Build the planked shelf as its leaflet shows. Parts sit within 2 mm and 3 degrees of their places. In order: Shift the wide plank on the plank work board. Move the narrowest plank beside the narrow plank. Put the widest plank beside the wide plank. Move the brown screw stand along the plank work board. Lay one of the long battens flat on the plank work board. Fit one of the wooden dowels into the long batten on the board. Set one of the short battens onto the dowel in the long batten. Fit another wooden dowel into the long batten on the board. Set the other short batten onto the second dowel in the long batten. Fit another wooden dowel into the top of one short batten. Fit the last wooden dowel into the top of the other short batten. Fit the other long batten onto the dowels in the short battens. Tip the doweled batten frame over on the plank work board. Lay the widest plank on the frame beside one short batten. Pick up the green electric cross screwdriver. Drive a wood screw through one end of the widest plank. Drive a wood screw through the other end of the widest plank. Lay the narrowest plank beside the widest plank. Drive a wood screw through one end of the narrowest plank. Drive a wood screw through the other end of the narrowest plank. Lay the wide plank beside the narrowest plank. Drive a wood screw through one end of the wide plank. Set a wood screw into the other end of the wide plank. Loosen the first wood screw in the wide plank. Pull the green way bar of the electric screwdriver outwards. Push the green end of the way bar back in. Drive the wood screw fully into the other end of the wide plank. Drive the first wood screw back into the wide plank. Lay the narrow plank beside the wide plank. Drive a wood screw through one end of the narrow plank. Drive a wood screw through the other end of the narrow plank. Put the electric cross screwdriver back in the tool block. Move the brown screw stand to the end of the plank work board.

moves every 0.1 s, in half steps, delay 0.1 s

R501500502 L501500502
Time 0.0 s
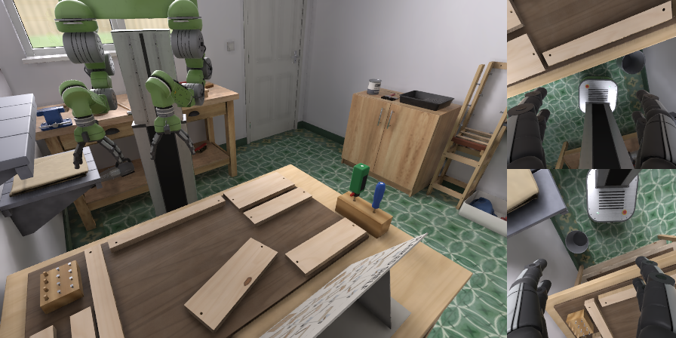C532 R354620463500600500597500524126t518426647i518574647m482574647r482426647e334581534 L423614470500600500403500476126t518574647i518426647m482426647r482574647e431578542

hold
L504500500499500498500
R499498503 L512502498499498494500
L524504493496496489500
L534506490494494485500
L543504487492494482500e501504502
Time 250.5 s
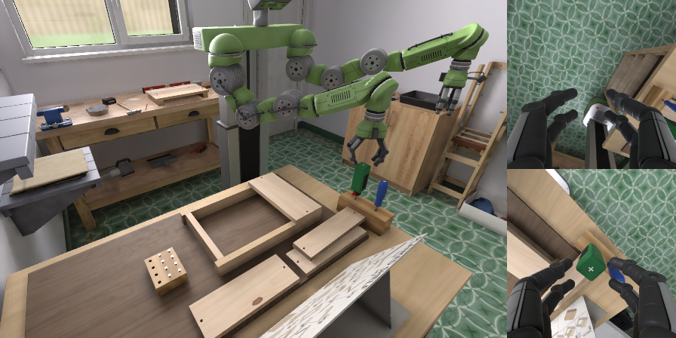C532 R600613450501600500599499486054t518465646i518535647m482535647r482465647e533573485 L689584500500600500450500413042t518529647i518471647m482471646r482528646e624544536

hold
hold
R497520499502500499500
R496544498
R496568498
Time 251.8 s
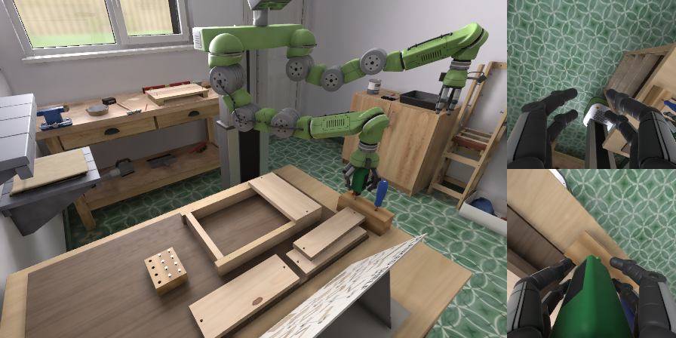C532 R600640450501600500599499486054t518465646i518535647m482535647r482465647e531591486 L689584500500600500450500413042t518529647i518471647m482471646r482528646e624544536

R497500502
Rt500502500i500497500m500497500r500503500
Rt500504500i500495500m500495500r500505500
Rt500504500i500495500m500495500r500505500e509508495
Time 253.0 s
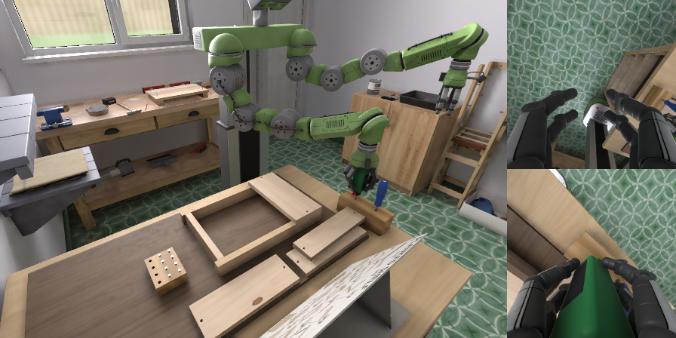C532 R600641450502600500599498486029t518477646i518522647m482521647r482479647e531592486 L689584500500600500450500413042t518529647i518471647m482471646r482528646e624544536

Rt500504500i500500499m500499500r500501500
R496498500t500501500i500498499m500498499r500502499
Rt500516494i500474489m500475489r500525489
Rt500531484i500454473m500455472r500545472
Rt500540473i500446456m500446456r500554456
Rt499538474i500447457m500448457
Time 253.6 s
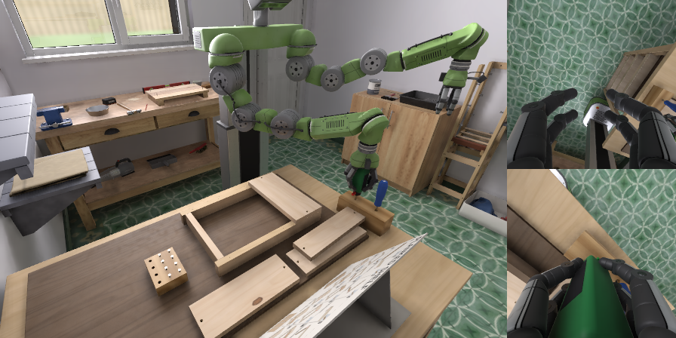C532 R600641450502600500599498486020t519482645i518518646m482517646r482483646e531592486 L689584500500600500450500413042t518529647i518471647m482471646r482528646e624544536

Rt499537475m500449458r500552457
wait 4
R497492502
hold
hold
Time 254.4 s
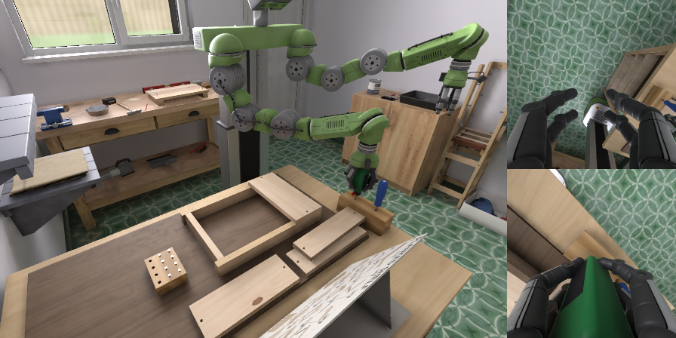C532 R600640450502600500599498486019t520483645i518518646m482517645r482483646e531592486 L689584500500600500450500413042t518529647i518471647m482471646r482528646e624544536

hold
R495472503
R495448503e509472495
R497424502e514460492
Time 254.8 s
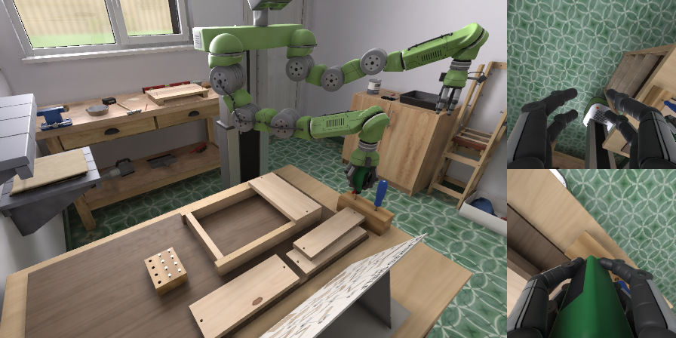C532 R600637450502600500599498486019t520483645i518518646m482517645r482483646e531591486 L689584500500600500450500413042t518529647i518471647m482471646r482528646e624544536

R497414502
R497420502
R497440502501500502500
R497468502
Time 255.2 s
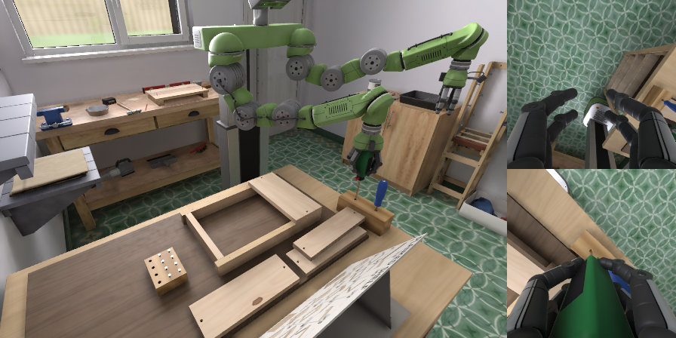C532 R599622450502600500599498486019t520483645i518518646m482517645r482483646e532583486 L689584500500600500450500413042t518529647i518471647m482471646r482528646e624544536

R497486499
hold
R496496500
R495496503
